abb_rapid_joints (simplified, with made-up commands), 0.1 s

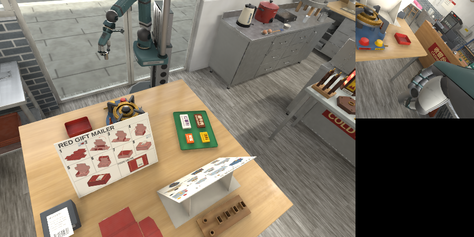R joints -41 -6 116 33 0, 399 313 201, 0 0 -100, 76 66 0, 19, tips 16 30 124, 24 64 125, 6 65 125. Torso joints 475. Base. Camera 431 1586 1007, -31 -57 -76, -94 33 13
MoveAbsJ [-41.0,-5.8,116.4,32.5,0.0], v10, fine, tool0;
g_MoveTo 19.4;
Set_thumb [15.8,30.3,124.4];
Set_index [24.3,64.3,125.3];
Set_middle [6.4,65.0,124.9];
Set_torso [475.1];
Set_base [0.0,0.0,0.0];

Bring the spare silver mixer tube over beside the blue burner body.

MoveAbsJ [-41.1,-5.8,116.3,32.6,0.1], v300, fine, tool0;
g_MoveTo 4.4;
Set_thumb [16.2,40.3,121.6];
Set_index [23.0,59.6,123.8];
Set_middle [6.3,60.3,123.2];
Set_base [64.1,3.0,5.9];
